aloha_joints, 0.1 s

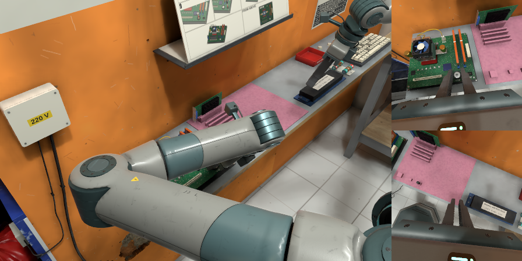R joints 110 76 -104 134 -97 75 44, 500 -359 980, 33 9 -94, 26 -97 0, 12. L joints 81 24 -96 133 -135 100 107, 533 55 884, 56 0 -83, -1 -100 0, 25. Torso joints 666. Base. Camera 122 486 1533, 56 -50 -66, -68 -73 -2
[1.413, 0.420, -1.673, 2.327, -2.359, 1.741, 1.867, 0.20, 1.918, 1.320, -1.821, 2.332, -1.694, 1.316, 0.773, 0.09, 0.666, 0.000, 0.000, 0.000]

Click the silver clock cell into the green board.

[1.422, 0.419, -1.662, 2.330, -2.342, 1.746, 1.866, 0.24, 1.918, 1.321, -1.821, 2.332, -1.694, 1.316, 0.772, 0.09, 0.666, 0.000, 0.000, 0.000]
